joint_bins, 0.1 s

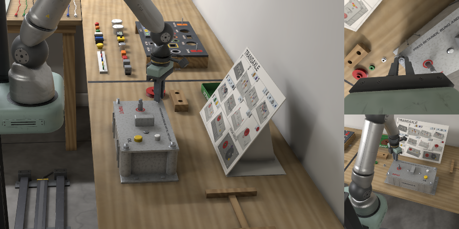R joints 24 24 24 122 -15 37 -136, 459 -30 122, 0 0 -100, -56 -83 0, 16. Torso joints 576. Camera 173 -1766 957, 17 87 -46, 99 -16 6

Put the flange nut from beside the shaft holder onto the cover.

120 127 118 128 135 127 165 0 128
